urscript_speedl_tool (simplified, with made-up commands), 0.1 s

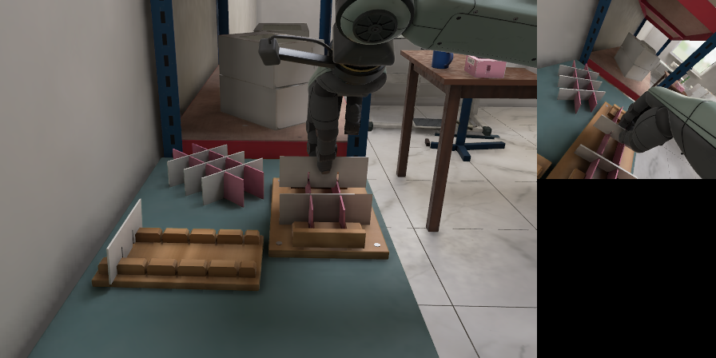R 78 237 623, -2 100 9, 2 -9 100, 0, tips 19 49 148, 30 64 149, 9 65 149, -14 52 67. Base. Camera 1147, 0 39 92, 100 0 0

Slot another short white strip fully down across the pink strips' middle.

speedl(in_tool([-0.007, -0.007, 0.037, 0.00, 0.00, 0.00]), a=5)
rq_move(255)
set_thumb([0.000, 0.000, 0.000])
set_index([0.000, 0.000, 0.000])
set_middle([0.000, 0.000, 0.000])
set_ring([0.000, 0.000, 0.000])
set_base([0.000, 0.000, 0.00])
